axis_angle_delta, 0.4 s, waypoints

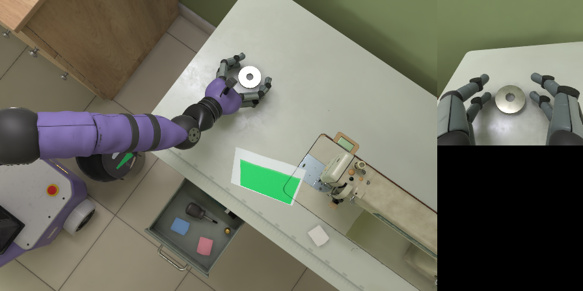R 705 -501 793, 91 -12 -40, -13 -99 0, 71, tips 18 -43 147, 18 44 147, -18 44 147, -18 -44 147. Camera 410 -615 1742, 10 8 -99, 59 -81 0

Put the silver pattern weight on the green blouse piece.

position: 0.1 0.0 -1.3; gripper: 7.2; thumb: 0.0 0.0 0.0; index: 0.0 0.0 0.0; middle: 0.0 0.0 0.0; ring: 0.0 0.0 0.0
